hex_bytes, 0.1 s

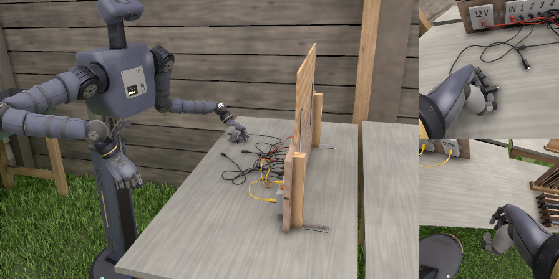R -294 637 1184, -3 91 42, 74 30 -60, 13, tips 18 27 106, 17 67 108, 6 43 74, -10 40 66, -21 39 60. L 113 832 1946, -7 87 -49, -99 -1 11, 12, tips 18 -27 106, 18 -66 107, 6 -43 74, -10 -40 66, -21 -39 59. Base. Camera 828, -2 38 92, 100 5 0

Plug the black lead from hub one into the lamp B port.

800800800800800800DCC800800800800800800800800800800800800800800800800800800800800800EEB8008008007FF80E7FD800800800800800800800800800800800800
